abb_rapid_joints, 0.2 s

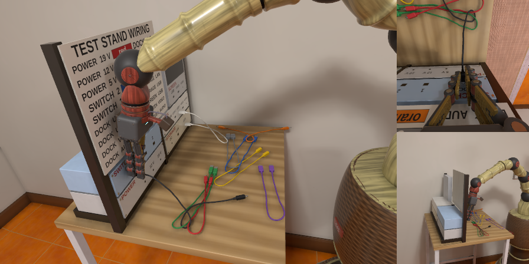R joints -5 27 21 68 -4 53 17, 773 53 153, 20 -3 -98, 17 99 0, 10. Torso joints 115. Base. Camera 515 573 549, 14 -87 -48, -99 -10 -10
MoveAbsJ [-5.1,26.7,20.5,68.0,-3.6,53.2,16.7], vmax, fine, tool0;
g_MoveTo 10.0;
Set_torso [115.2];
Set_base [0.0,0.0,0.0];

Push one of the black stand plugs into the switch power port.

MoveAbsJ [-5.1,27.5,20.2,67.0,-3.7,53.2,16.7], vmax, fine, tool0;
g_MoveTo 0.0;
Set_base [0.1,0.0,0.0];
